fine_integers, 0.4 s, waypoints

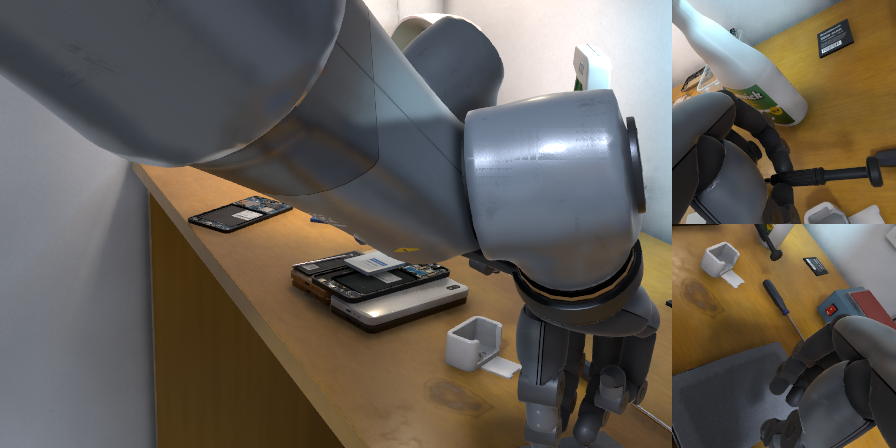R 418 -253 81, 0 0 -100, 82 57 0, 21, tips 17 28 123, 25 66 125, 6 66 125, -13 40 67. L 521 5 80, 1 1 -100, -82 -57 -1, 0, tips 17 -34 107, 25 -54 109, 6 -45 64, -14 -43 57. Base. Camera 118 -653 377, 32 89 -32, 94 -33 4
41834,-25260,8108,-14509,-27863,-57,2103,1667,2808,12333,2519,6550,12468,560,6571,12462,-1311,4022,6657,52138,523,8008,-27778,14485,-86,0,1650,-3374,10746,2461,-5437,10857,560,-4502,6373,-1353,-4256,5651,0,0,0

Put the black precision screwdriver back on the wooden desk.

41787,-25364,8057,-14513,-27862,-75,2093,1650,2856,12342,2509,6517,12480,560,6589,12469,-1312,4022,6667,52142,415,7993,-27768,14478,-86,0,2150,-4574,10146,2364,-4467,10255,560,-4511,6374,-1339,-4230,5671,378,18,1003
